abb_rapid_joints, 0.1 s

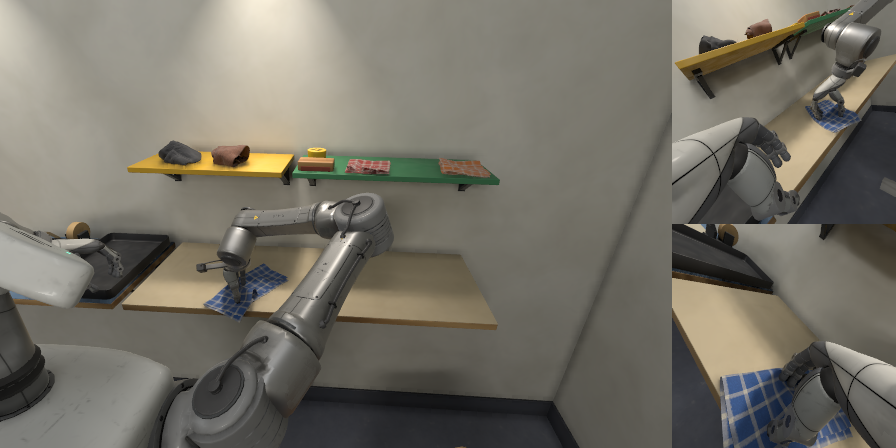R joints 101 51 -93 104 -109 52 -118, 612 -35 17, 2 0 -100, 92 39 2, 56, tips 13 16 134, 25 88 135, 7 88 135, -12 89 132. L joints 115 102 -114 124 -73 30 -166, 494 246 122, 6 -26 -96, -89 43 -18, 41, tips 14 -22 134, 25 -80 135, 7 -80 135, -11 -80 131. Torso joints 525. Base. Camera -194 -364 622, 91 4 -42, 5 -100 2
T_ROB_R: MoveAbsJ [101.1,51.2,-93.0,103.8,-109.1,51.8,-117.6], vmax, fine, tool0;
T_ROB_R: g_MoveTo 56.0;
T_ROB_R: Set_thumb [12.8,15.7,134.3];
T_ROB_R: Set_index [25.0,88.0,135.2];
T_ROB_R: Set_middle [6.7,87.8,135.1];
T_ROB_R: Set_ring [-11.8,89.0,131.7];
T_ROB_L: MoveAbsJ [115.4,101.7,-114.0,124.3,-72.8,30.4,-165.7], vmax, fine, tool0;
T_ROB_L: g_MoveTo 41.4;
T_ROB_L: Set_thumb [13.9,-22.1,133.8];
T_ROB_L: Set_index [24.8,-79.8,135.2];
T_ROB_L: Set_middle [6.7,-79.7,135.0];
T_ROB_L: Set_ring [-11.4,-79.9,131.1];
Set_torso [525.5];
Set_base [0.0,0.0,0.0];

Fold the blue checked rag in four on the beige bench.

T_ROB_R: MoveAbsJ [100.9,52.2,-93.9,104.3,-108.8,48.9,-120.8], vmax, fine, tool0;
T_ROB_R: g_MoveTo 60.7;
T_ROB_R: Set_thumb [11.9,10.9,134.1];
T_ROB_R: Set_index [25.0,88.2,135.2];
T_ROB_R: Set_middle [6.8,87.7,135.1];
T_ROB_R: Set_ring [-11.8,89.1,131.7];
T_ROB_L: MoveAbsJ [115.4,101.6,-114.0,124.3,-72.8,30.4,-165.6], vmax, fine, tool0;
T_ROB_L: g_MoveTo 41.8;
T_ROB_L: Set_thumb [13.6,-22.2,133.8];
T_ROB_L: Set_index [25.0,-80.3,135.2];
Set_base [-0.1,0.0,0.0];
